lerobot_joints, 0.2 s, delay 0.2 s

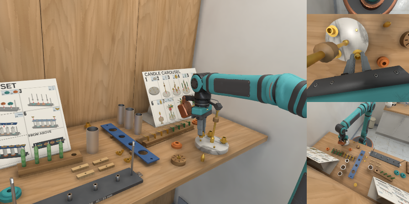R joints 24 -10 111 -3 86 -27, 477 -203 70, -14 0 -99, -5 100 0, 18. Camera 56 700 517, 59 -74 -32, -77 -64 8
{"j1.pos": 24.4, "j2.pos": -10.0, "j3.pos": 111.0, "j4.pos": -3.4, "j5.pos": 86.1, "j6.pos": -26.5, "grip.pos": 16}

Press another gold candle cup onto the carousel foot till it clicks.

{"j1.pos": 24.2, "j2.pos": -9.9, "j3.pos": 111.5, "j4.pos": -3.8, "j5.pos": 85.3, "j6.pos": -26.2, "grip.pos": 0}
